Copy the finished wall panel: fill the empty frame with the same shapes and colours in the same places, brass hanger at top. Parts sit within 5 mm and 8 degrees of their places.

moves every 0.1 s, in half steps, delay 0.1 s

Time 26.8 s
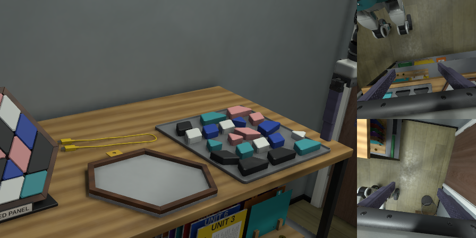C523 R727619661500600500577500564128e778552606 L609618524500600500423500436128e601535451

hold
L498500501501502504500
L495498505501504513500e504494507
L490496508500506523500e501496513
L487496509500508531500e497500518
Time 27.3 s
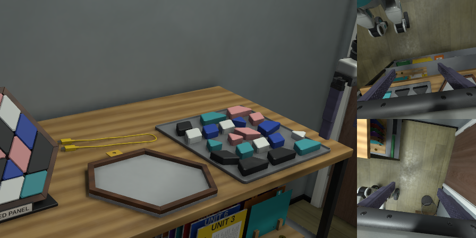C523 R727619661500600500577500564128e778552606 L608617525493600501422495438128e602535452

L484496512501510535500e496502524
L484496512501512535500e493502527
L487496511502510532500e493504525
L489496510502506525500e492506523
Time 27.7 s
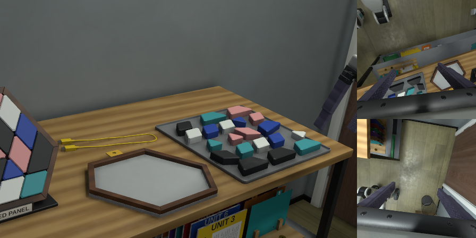C523 R727619661500600500577500564128e778552606 L605617528468595503421475444128e601535457

L495496505500504515500e494506515
L498498501
hold
L500500500500500500500
hold
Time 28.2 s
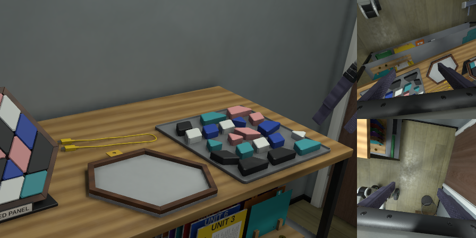C523 R727619661500600500577500564128e778552606 L603616529459591504422467446128e600536460

B505500501
B517500503
B532500505
B545500507
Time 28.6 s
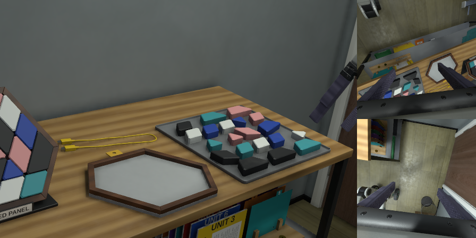C523 R723619664500600500576500565128e776552608 L601615531458591504423467445128e598535462

B552500508
B553501508
B548501508
B538500506
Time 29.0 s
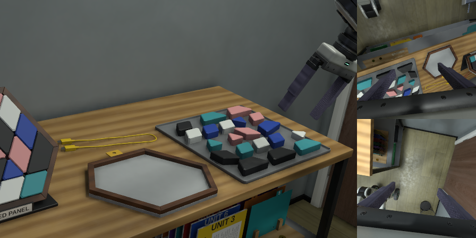C523 R704620682500600500575500566128e759552626 L584616546459591503424467444128e585536476

B523500504
B508500499
B504500488
B511500472
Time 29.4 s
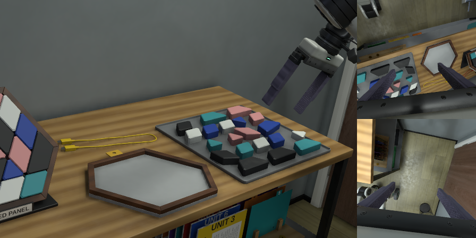C523 R697619688500600500575500567128e750552635 L578616552459591503424467443128e577536483

R501502502 B520499457
L498504508 B527498444
R504502501 B531498437
B531499435
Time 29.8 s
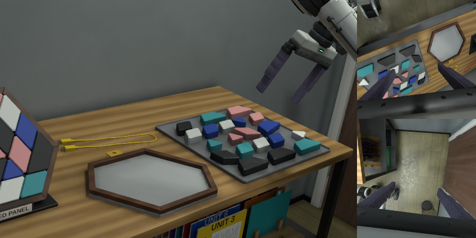C523 R716619693500600500583500555128e759552633 L579616576460591509417467455128e569536503

B529499438
B526499446
R500500500 B520499458
B512499474
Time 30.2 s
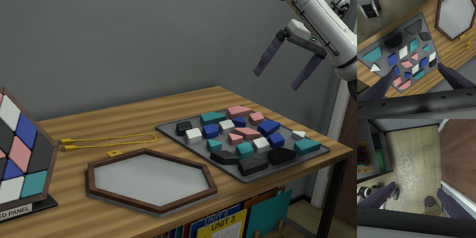C523 R740619695500600500592500539128e772552628 L583616605462591516410467470128e560535537

R498498499 L499498496 B504500490
R496496499
hold
hold
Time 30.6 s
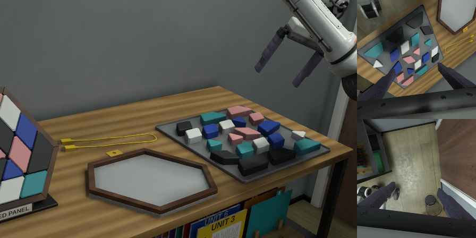C523 R743619695500600500593500537128e775552627 L584616609462591517409467473128e559535546

hold
hold
hold
L494510498499490496500
L488522499496480493460
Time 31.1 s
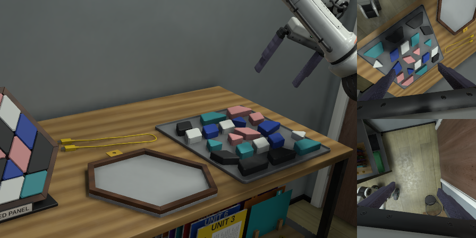C523 R743619695500600500593500537128e774552627 L584616609462591517409467473128e559535545

L482538499495472488460
L475550500497468487460
L471556499498466485500
L469556498498466485500
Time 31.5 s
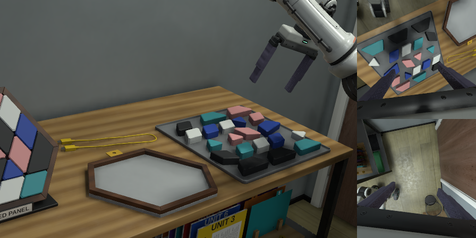C523 R743619695500600500593500537128e774552627 L581624609467594507414474456128e557539548

L469558500500466485460
L470558502500466485460
L471558501502466486500e476540498
L471558501502466486500e473542491
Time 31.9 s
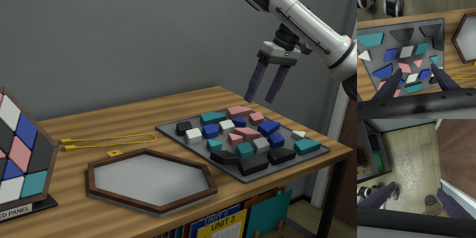C523 R743619695500600500593500537128e774552627 L574637609478598499426482435082e553546549

L470556502504466485500
L470556504506466487500
L472558505506466487500
L474556504506468487500
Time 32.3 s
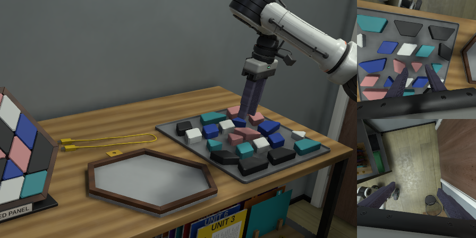C523 R743619695500600500593500537128e774552627 L567649609490599497444492417052e548555547

L481538503507472489500e494510490
L487518503506478491500e498500491
L495504503503488495500
L498502501
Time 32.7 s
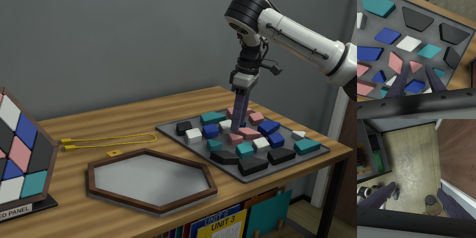C523 R743619695500600500593500537128e774552627 L563658610499600499462499408052e546558545

hold
hold
L500518500
L498538499e502502515
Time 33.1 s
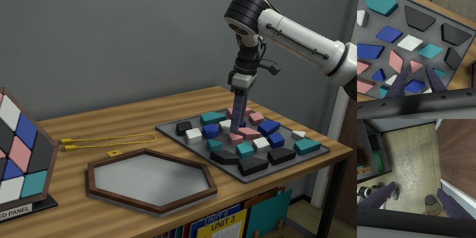C523 R743619695500600500593500537128e774552627 L562658610500600500465500406052e545559544

L499538498e506498518
L500528500e506496516
L500518500
L500514500
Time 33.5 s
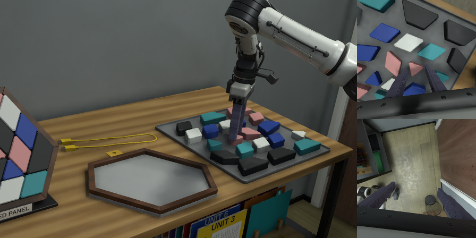C523 R743619695500600500593500537128e774552627 L562665610500600500465500406052e546559548

hold
L500502500
hold
L500500500500500500460
L500500500500500500460
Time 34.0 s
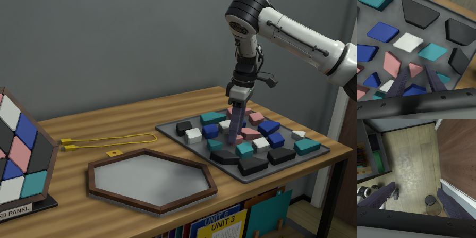C523 R743619695500600500593500537128e774552627 L562668610500600500465500406052e546559549

L500500500500500500460
hold
L500500500500500500460
L500500500500500500490
L500486500500500500490
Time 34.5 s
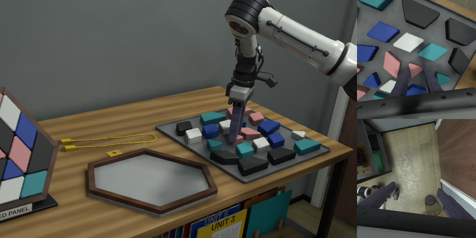C523 R743619695500600500593500537128e774552627 L562668610500600500465500406040e546559549

L500462500500500500490
L491450494500494500500
L477454484500484500500
L456466472500474500500
